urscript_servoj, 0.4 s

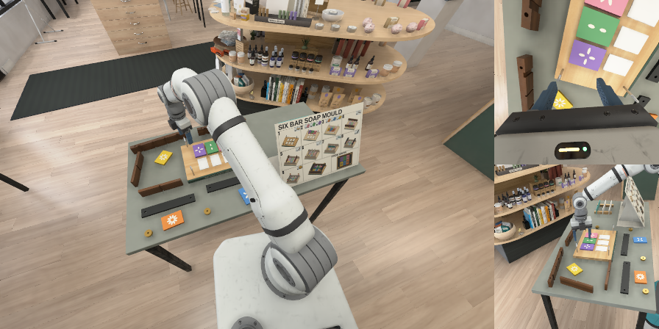R joints -27 52 69 0 59 86, 661 308 945, 0 0 -100, -85 -52 0, 71. Torso joints 540. Base. Camera -4 137 1563, 59 -11 -80, -18 -98 0
servoj([-0.4738, 0.9055, 1.2096, -0.0006, 1.0239, 1.4928])
rq_move(90)
set_torso([0.540])
set_base([0.000, 0.000, 0.0000])

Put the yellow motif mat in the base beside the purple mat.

servoj([-0.6144, 1.1064, 0.8639, -0.0025, 1.1704, 1.2245])
